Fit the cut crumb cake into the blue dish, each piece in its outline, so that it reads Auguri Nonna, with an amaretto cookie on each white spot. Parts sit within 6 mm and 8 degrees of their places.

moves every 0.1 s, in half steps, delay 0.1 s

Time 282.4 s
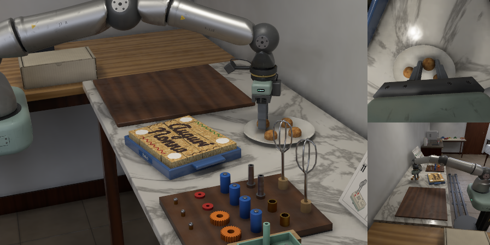C523 R547660612500600500522500598033e459584626

R438444486500490500500e463398535
R417458483500488500500e451394537
R408476480500488500500e447402528
R402490477499486502500e447414517
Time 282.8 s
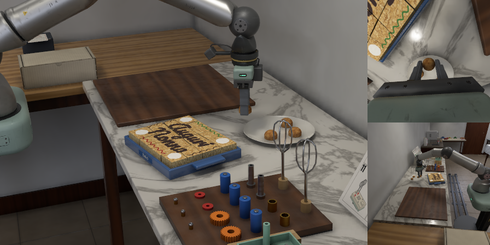C523 R532649609501600500515500599033e451564632

R400494477499486502500e448424511
R402496477499486502500e449432504
R402496477499486502500e450436498
R403498476500488500500e451440492
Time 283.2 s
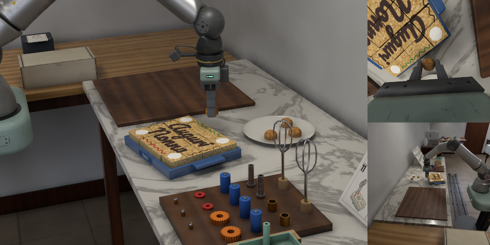C523 R510647604500600500504500600033e440546635

R402498477500488500500e450446489
R402496477499486502500
R404496478499486502500
R405500476501488503500
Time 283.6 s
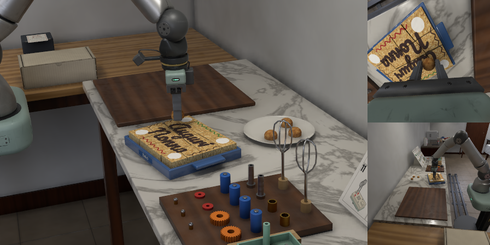C523 R489647598501600500494500600033e428533632

R407502477501490503500
R426508482500492500500
R450510489
R474508494
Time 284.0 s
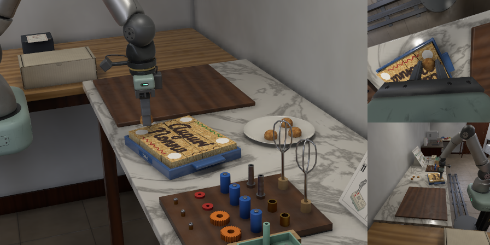C523 R471648594501600500487500599033e418524627

hold
hold
hold
R498506499
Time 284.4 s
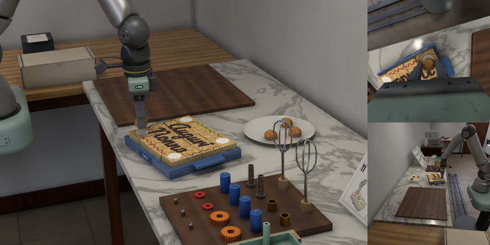C523 R469648594500600500487500599033e416524626

R498514499499500502500
R498516499
R500514500
R500510500
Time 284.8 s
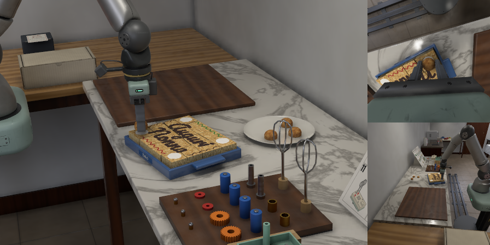C523 R468651594500600500487500599033e418525627

R502508501
R500504500
hold
hold
R500502500500500500510
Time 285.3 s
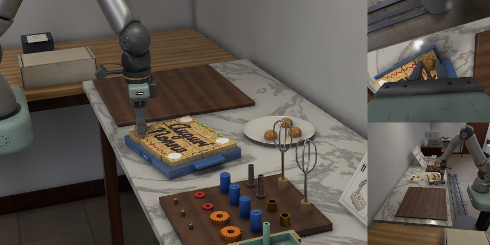C523 R468652594500600500487500599033e419526626

hold
R500500500
hold
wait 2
R504478500
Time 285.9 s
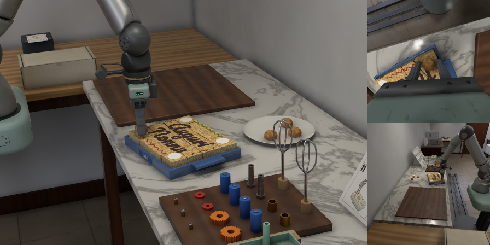C523 R468653594500600500487500599043e419526626

R513456500
R546452502501494498500e495498511
R579464502501488498500
R596482504500484500500
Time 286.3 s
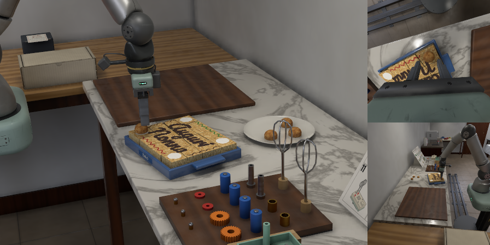C523 R473645594500600500485500599043e417524627

R598492503501482498500
R601500502501482498500
R602504505501482498500
R602506505502482496500
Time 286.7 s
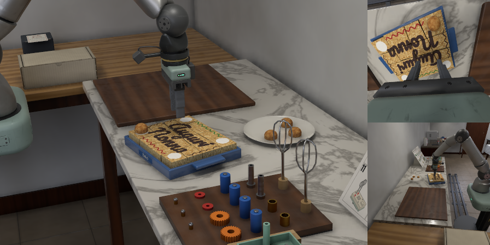C523 R495642594501600501473499596043e428532627

R601504502502484496500
R601504502501484498500e558564490
R602506505501482498500e557570487
R602506505500482496500e554576479
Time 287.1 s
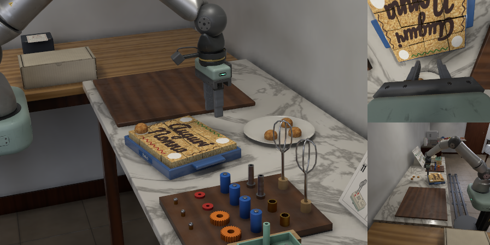C523 R517643595501600502460499592043e441545625

R601508502500484496500e553584472
R597514502502484496500e554598466
R590522503502484496500
R567532503
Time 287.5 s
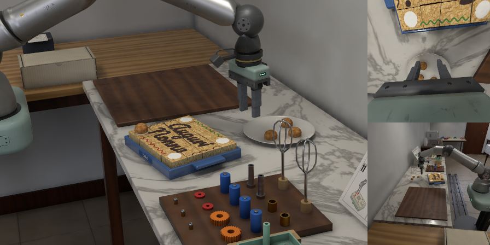C523 R537645596502600502450500587043e454565619

R544538501499496497500
R522526500
R507510499501500498500
R502500501
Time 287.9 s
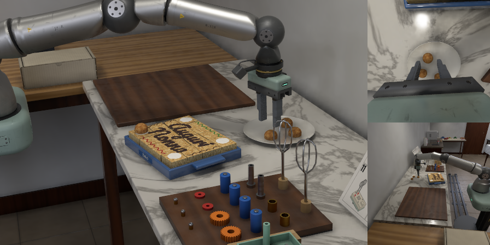C523 R550652596503600502444500583043e460583613

hold
hold
R500508500500492500500
R501520498500484500500
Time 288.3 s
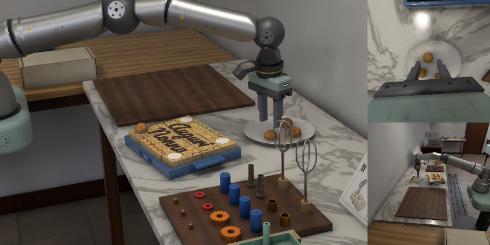C523 R550652596504600503444500583043e460583613

R502532496500486500500
R501536498500492500500
R500532500
R500522500
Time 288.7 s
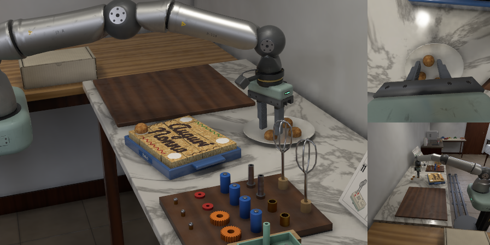C523 R550657596504600503437500578043e460586612

R500512500
R500506500
hold
R500500500500500500489
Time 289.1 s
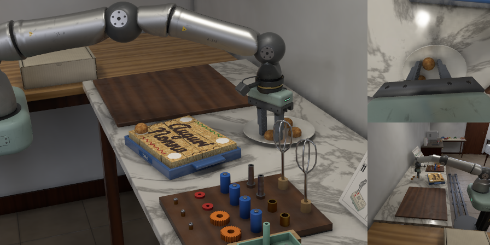C523 R550662596504600503437500577043e461588612

hold
hold
hold
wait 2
R498476499
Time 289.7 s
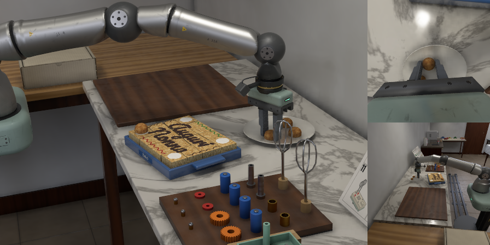C523 R550662596504600503437500577033e461588612

R494452495500498500500
R469440481500494500500
R442446463500490500500
R423458452500486500500
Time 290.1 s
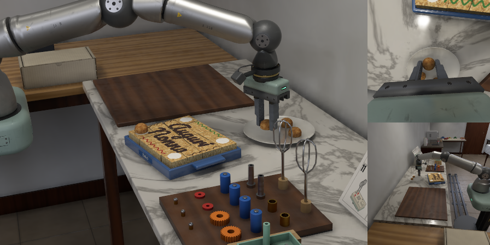C523 R545652593504600503434500575033e459579613

R416478449500484500500
R415490446499484502500
R411494444499486502500e460434490
R411496444499486502500e462442486
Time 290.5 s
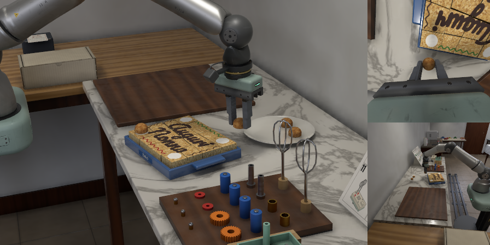C523 R527647581503600503426500567033e449556612

R413496445499484502500e461446479
R413496445500484500500e461452475
R413498445500486500500e461456475
R415498446499486502500
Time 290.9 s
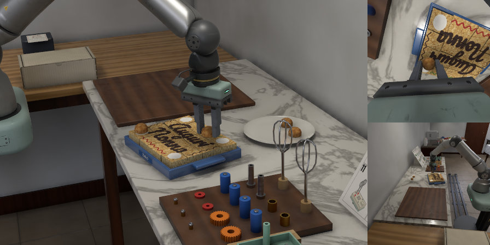C523 R508647569503600504418501558033e440544608

R419502448501486503500
R432508456
R452510470500496500500
R477508487
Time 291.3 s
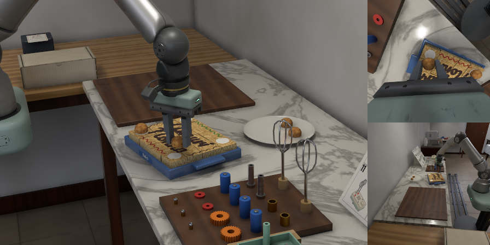C523 R493647559502600504414500552033e432537602

hold
hold
hold
R501506498
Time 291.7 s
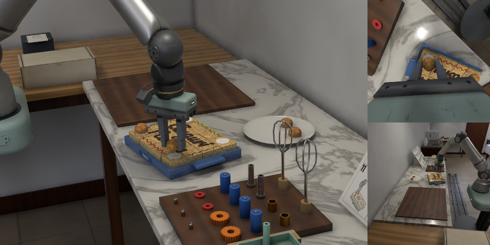C523 R490648558502600504414500551033e431536600

R501514498
R501516498
R500514500
R500510500
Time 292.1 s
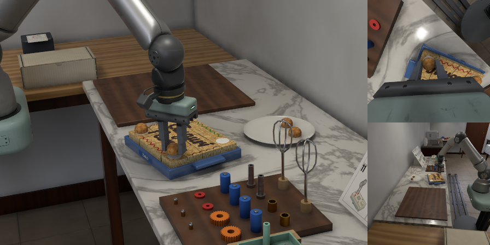C523 R490651557502600504414500551033e432537600

R500508500
hold
R500502500
hold
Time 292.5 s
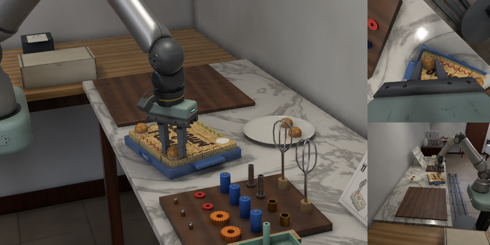C523 R490652557502600504414500551033e433538599

R500500500500500500510
hold
hold
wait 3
R503478504500502500500
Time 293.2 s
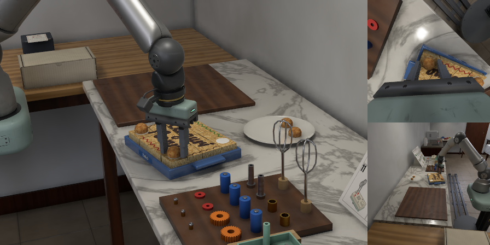C523 R490652557502600504414500551043e433538599

R511456510500504500500
R535454528499512497500
R562464546500524496500
R576478559500532496500e523516544
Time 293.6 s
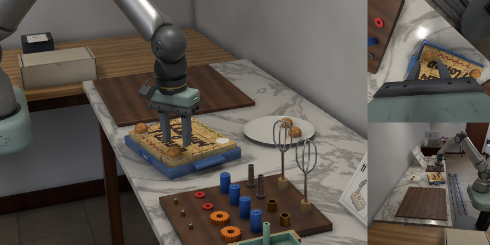C523 R493645560503600504416501555043e431536602

R577492561501534494500e529524545
R580500565501534494500
R581502563501534494500
R581504563502534492500
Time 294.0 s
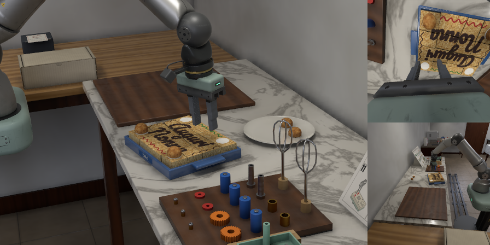C523 R510642574508600503433504574043e437540612

R579504562503534493500
R579502562503534493500
R581504563503534493500
R581504563504534491500
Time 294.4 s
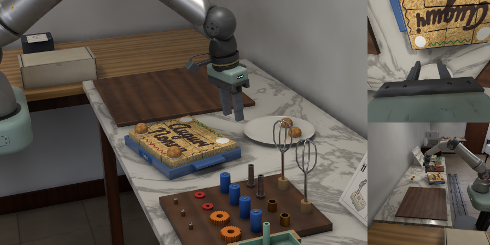C523 R528643588514599502455505589043e444549619

R579504562504534491500
R579504562506534492500
R581508563506534492500e534572525
R578516560506534492500
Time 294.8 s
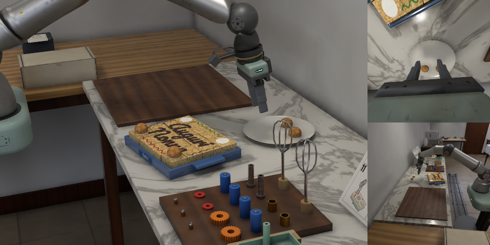C523 R546644602520598501480503598043e451561625

R572524557505530494500
R553532539503518495500
R529536523502506496500
R513522511
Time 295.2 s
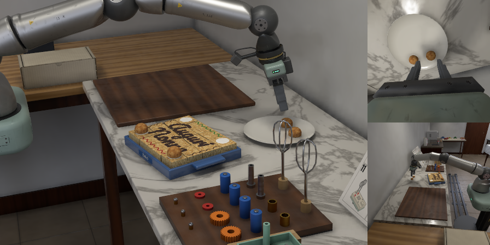C523 R560648613523597500500500600043e458579627

R505508503
hold
hold
hold
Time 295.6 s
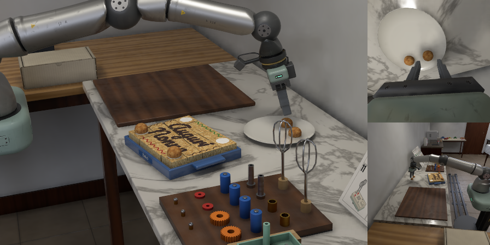C523 R563652615524597500501500600043e459583626

hold
R501514498
R501528498
R501536498
R501534498
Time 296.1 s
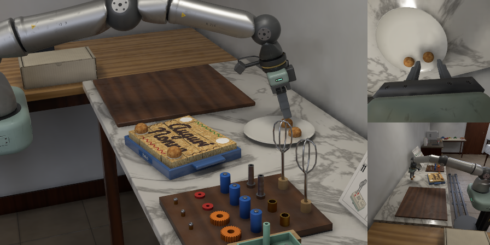C523 R563655615525597500501500600043e460584626

R501528498
R500520500
hold
hold
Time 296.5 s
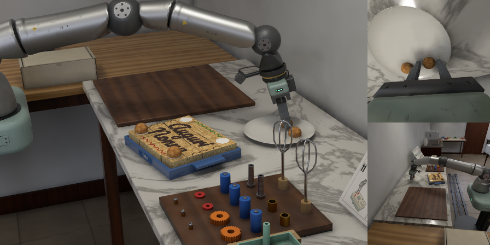C523 R563661615525597500501500600043e460588626

R500500500500500500489
R500500500
hold
hold
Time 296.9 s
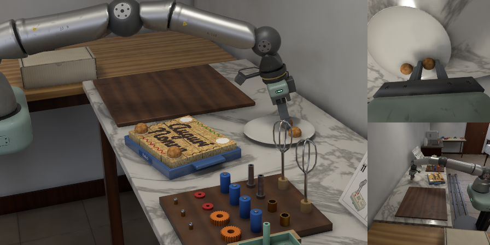C523 R563661615524597500501500600033e460588626

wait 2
R498478499
R494456499
R470442499500496500500
R442444496500490500500
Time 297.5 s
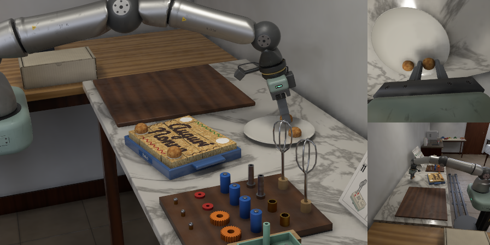C523 R563658614525597500501500600033e459584626

R419456497500486500500
R407476495499484502500e446394529
R402490495499484502500
R402494497499484502500
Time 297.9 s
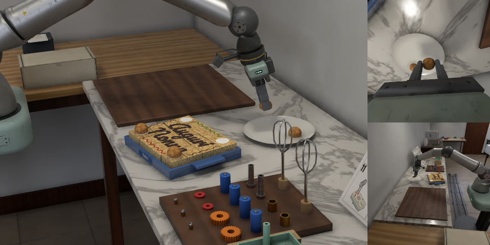C523 R546647614525597502491500600033e449559633

R402496495499484502500
R401498494501484503500
R402498495501484503500
R403498493500484500500
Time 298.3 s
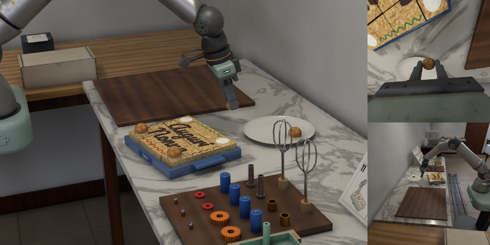C523 R524646613524597505479500598033e437542632

R403498493500486500500
R410502494499488502500e451458486
R428508497499492502500e464472492
R450512498e478484494
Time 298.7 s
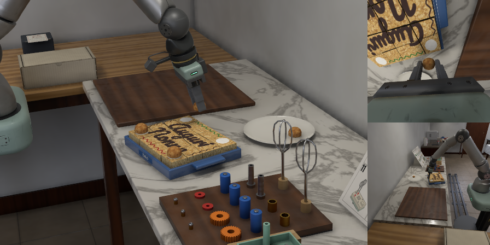C523 R506646611524597508469500595033e425530628

R474508499
hold
R500500500
hold
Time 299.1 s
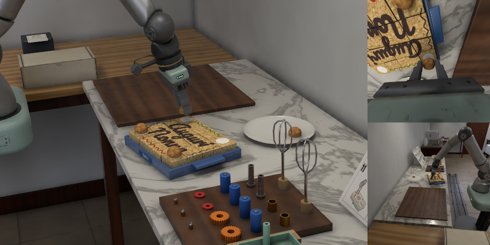C523 R496648611523597508467500594033e422527627

hold
hold
R500508500502498501500
R500514500
R502516501
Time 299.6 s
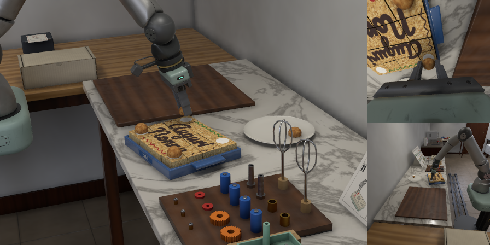C523 R496649611523597509466499594033e422528627

R500514500
R500512500
R500508500
hold
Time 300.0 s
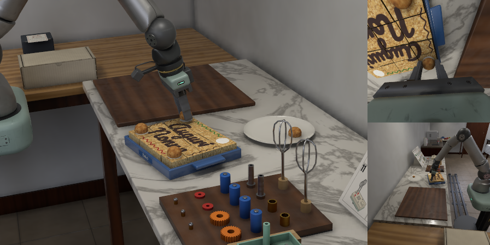C523 R497652611523597509466499594033e424529626

R500502500
hold
R500500500500500500510
hold
hold
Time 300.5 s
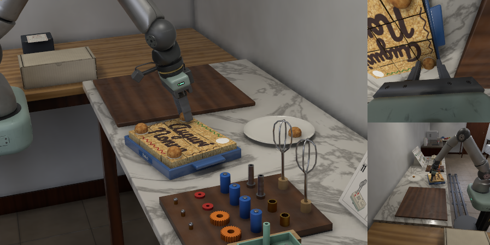C523 R497652611523597509466499594043e425529626

hold
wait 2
R504478500
R514456498500502500500
R544454492498508499500
